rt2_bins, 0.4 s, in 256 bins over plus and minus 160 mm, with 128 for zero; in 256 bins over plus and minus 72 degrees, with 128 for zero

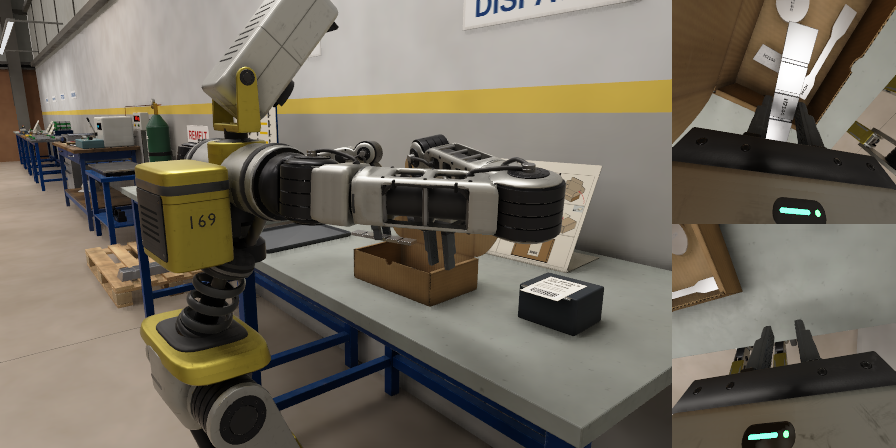R 346 -216 141, 17 0 -99, 0 -100 0, 30. L 474 96 112, 6 -19 -98, -96 -27 0, 31. Base. Camera -353 -831 431, 58 78 -23, 80 -60 -2

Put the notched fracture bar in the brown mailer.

0 128 128 128 128 128 128 186 132 65 104 127 128 106 253 128 128 128
